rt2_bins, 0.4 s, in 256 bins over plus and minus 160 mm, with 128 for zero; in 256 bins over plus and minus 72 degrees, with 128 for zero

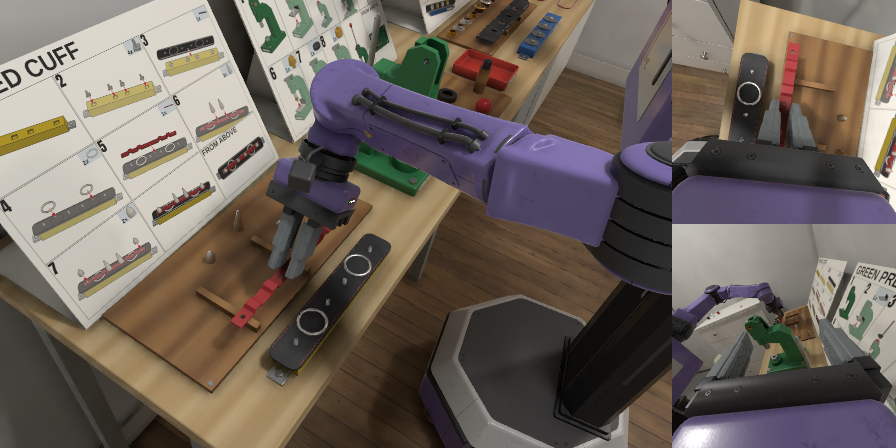R 563 -84 276, 2 100 -7, 98 -3 -22, 94. L 486 487 81, 7 49 -87, 99 -12 1, 16. Camera 303 857 574, 23 -67 -71, -91 -41 10

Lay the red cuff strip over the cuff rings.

0 128 128 128 128 128 128 0 94 117 117 128 128 128 254
